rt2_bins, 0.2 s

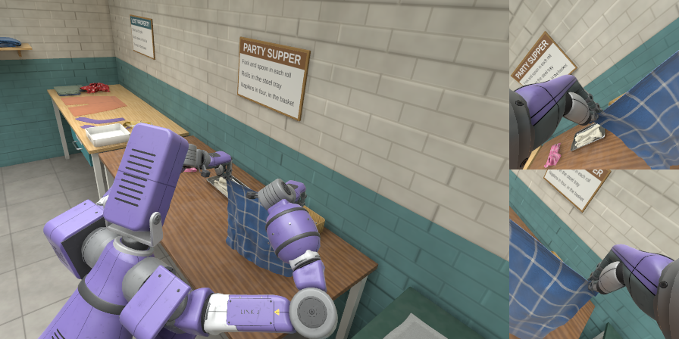R 535 -221 374, 42 0 -91, 89 16 42, 0, tips 14 42 125, 20 51 126, 5 50 125, -12 47 122. L 531 55 375, 42 1 -91, -90 12 -41, 0, tips 12 -45 123, 24 -47 125, 3 -51 127, -13 -46 122. Base. Camera -230 -598 937, 72 51 -46, 60 -79 7

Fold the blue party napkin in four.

0 128 128 128 128 128 128 255 128 128 128 128 128 128 128 128 128 128 128 128 128 128 128 128 128 128 255 128 128 128 128 128 128 128 128 128 128 128 128 128 128 128
